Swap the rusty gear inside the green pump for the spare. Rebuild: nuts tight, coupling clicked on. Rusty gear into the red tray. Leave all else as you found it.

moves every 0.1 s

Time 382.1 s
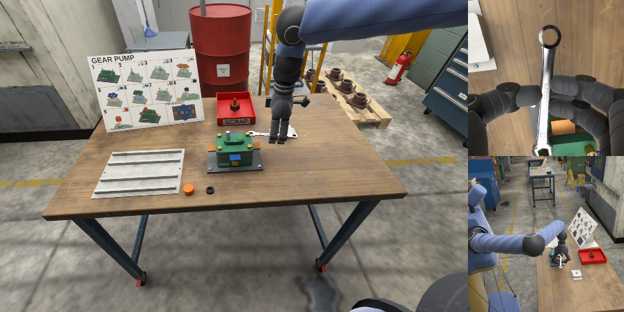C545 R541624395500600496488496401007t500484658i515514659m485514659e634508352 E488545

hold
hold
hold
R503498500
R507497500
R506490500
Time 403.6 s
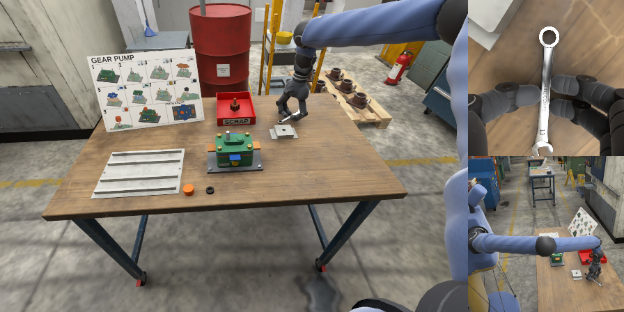C545 R568644455493600495438500579011t500482659i515515660m485515660e618521365 E488545

Rt500490500i500511500m500511500
hold
hold
hold
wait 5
R499497498
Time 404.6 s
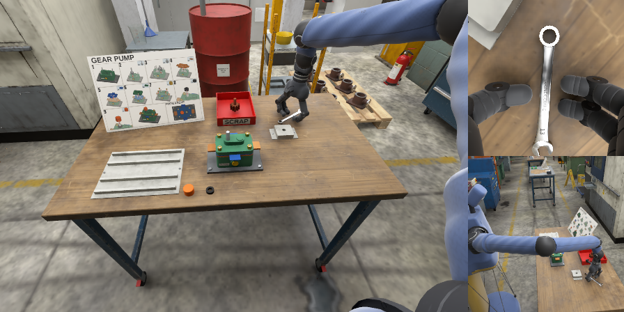C545 R568644455493600495438500579030t500473659i515525660m485525660e618521365 E488545

hold
hold
hold
R499488499500499500500t500497500i500503500m500504501
R498476498500498500500
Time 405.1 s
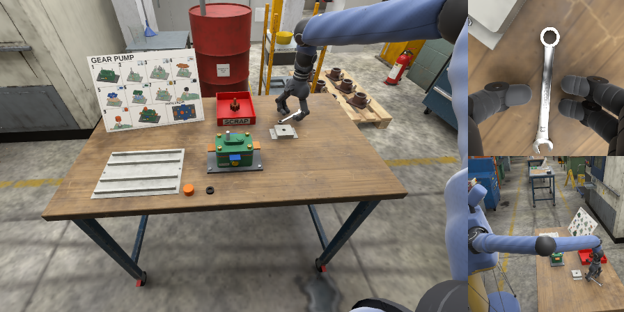C545 R568643455493600494438500579031t500472659i515526660m485526660e618521365 E488545

R495463494501495500500i500503500m500503500
R490456487501491499500
R483452477500486499500e497470492
R474453469500482499500
R468459461500479499500
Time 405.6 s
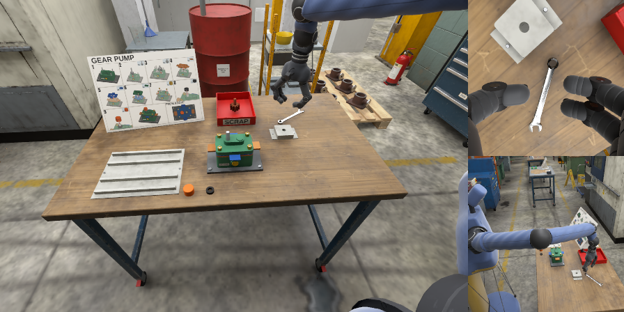C545 R560620445495600495422499562036t500470659i515529660m485529660e620507359 E488545

R464465456500478499500
R463473454500478499500e496477492
R462478452500478499500
R460482450500477499500
R459485449499477500500
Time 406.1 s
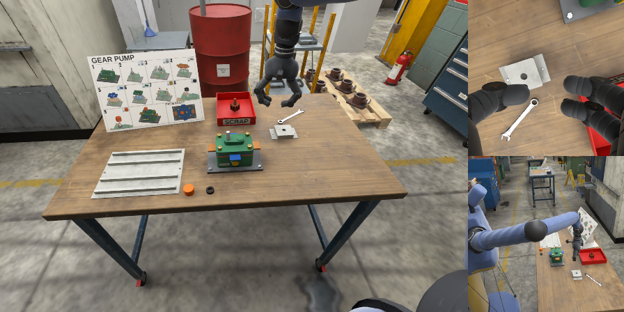C545 R541608422499600496404500527036t500470659i515529660m485529660e621495354 E488545

R458489449499477500500e490486498
R458492449500477500500e487486499
R458494448500477500500e486488501
R458496448500478500500e485491503
R458500448500478500500e482493505
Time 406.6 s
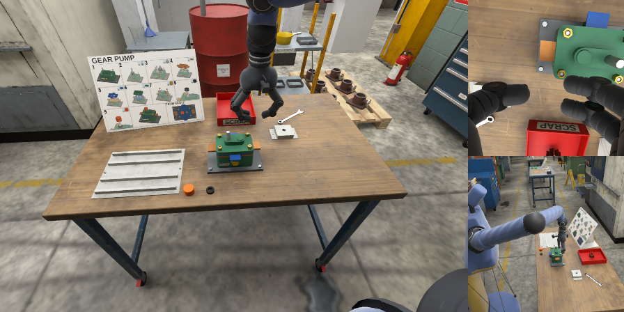C545 R520605396501600498401501487036t500470659i515529660m485529660e614487353 E488545

R458503448500477501500e479494506
R458505449499477501500e477495508
R458508449499477501500e473497510
R459513449500477501500e470500511
R459516449500476501500e467502513
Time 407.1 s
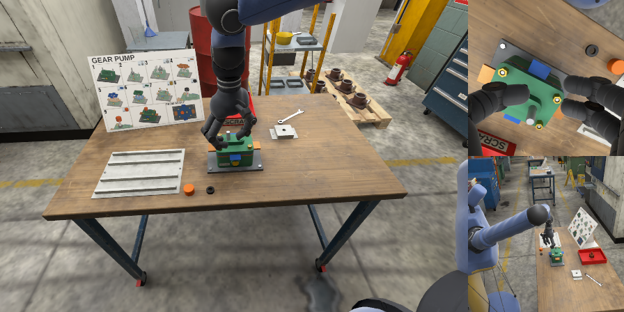C545 R500609371502600500415501448036t500470659i515529660m485529660e600482357 E488545

R462521452500477501500e464506515
R464527456500478501500e463511517
R472534464500480501500e468518518
R480538474500483501500e474523518
R489538486499489501500e483525516
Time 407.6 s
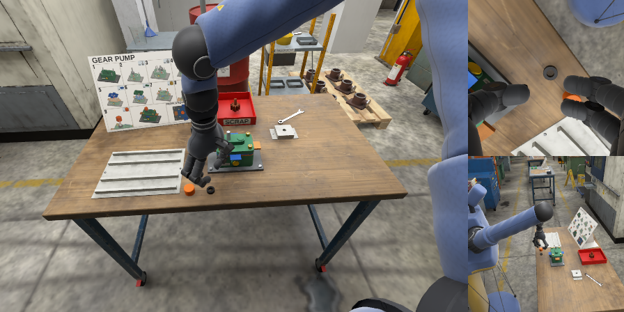C545 R487623355501600501436502423036t500470659i515529660m485529660e581488366 E488545

R495535493499495501500e491525514
R499528498500498501500e497522511
R499522498e499518509
R499512498
hold
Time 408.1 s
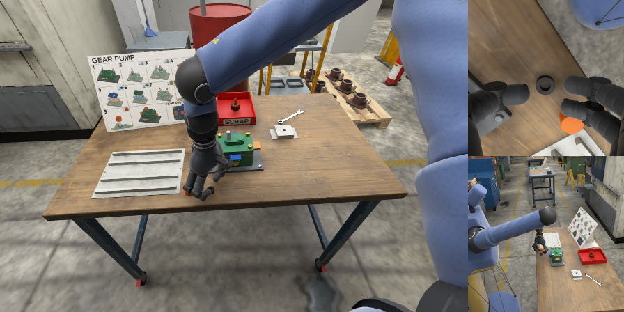C545 R485637353500600500440500420036t500470659i515529660m485529660e576497370 E488545

hold
hold
R499503501500501500500
R498507502
R498510501
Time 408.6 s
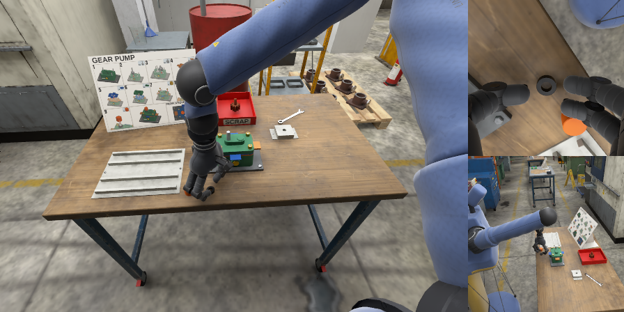C545 R485639354500600500440500420036t500470659i515529660m485529660e576498371 E488545

R498511499500500501500
R499510498
R499507499
R499504499
R499503499
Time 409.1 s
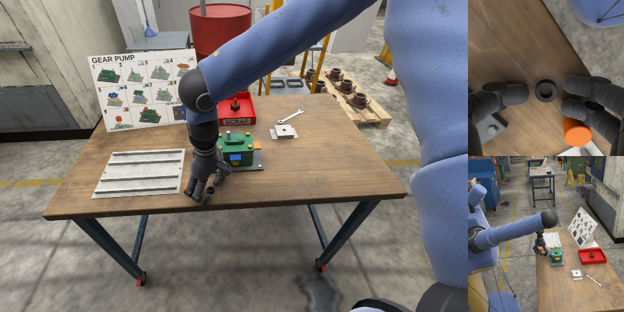C545 R485644353499600500440500420036t500470659i515529660m485529660e575502373 E488545

hold
hold
hold
Rt500507500i500495500m500495500
hold
Ri500495500m500495500
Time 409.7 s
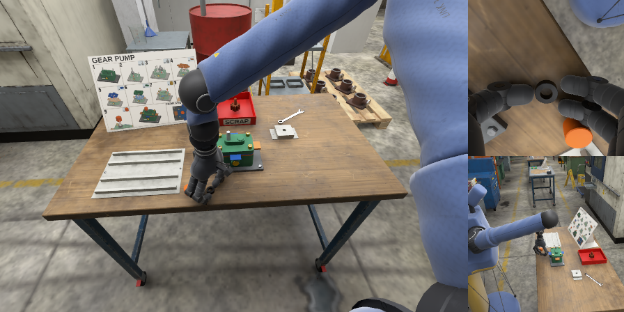C545 R485644353499600500440500420026t500476659i515525660m485525660e575503373 E488545

Ri500495500m500495500
Rt500501500i500495500m500495500
Rt500502500i500495500m500495500
Rt500503500i500495500m500495500
Rt500504500i500495500m500495500
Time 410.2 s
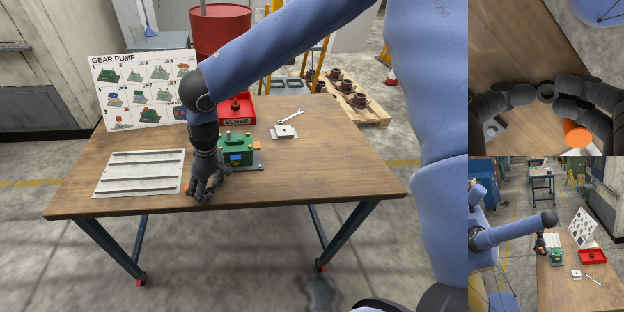C545 R485644353499600500440500420018t500478659i515519661m485518660e575503373 E488545

Rt500499499i500500499m500495500
Rt500500499i500498499m500500499
Rt500503498i500497498m500499499
Rt500503498i500498499m500500499
Ri500498499
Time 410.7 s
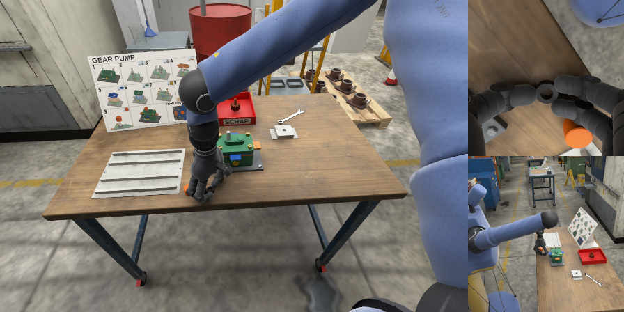C545 R485644353499600500440500420017t500478658i515519660m485517660e576503373 E488545

hold
Ri500497499m500498499
hold
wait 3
R499500499
hold
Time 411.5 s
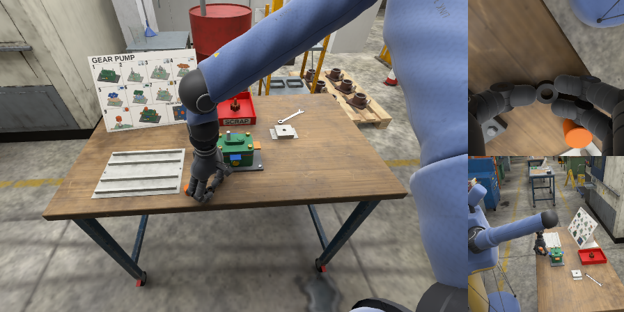C545 R485644354499600500440500420017t500478658i515518660m485517660e575503373 E488545

hold
Rt500503500
hold
R500498499
R500491499t500503499e502493497
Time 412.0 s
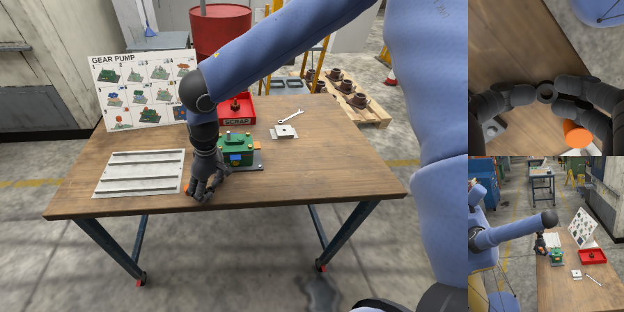C545 R485644354499600500440499420017t500478659i515518660m485517660e576503373 E488545

R500481499
R500466502t500502499
R502454508
R507446518e524468480
R511445527e528468478
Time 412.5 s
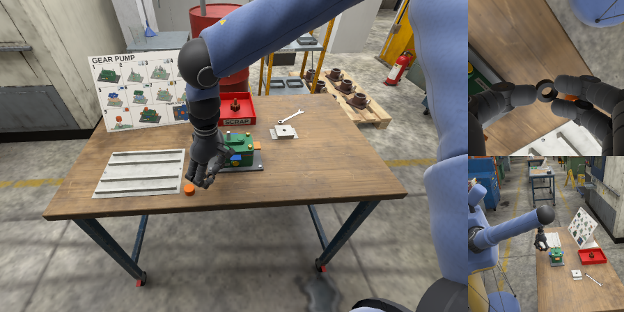C545 R486627357499600500440500420017t500479659i515518660m485517660e583490366 E488545

R515449536t500503499i500496499m500498499e529474479
R517455542
R518464544i500496498
R517474542
R516484539e510497495
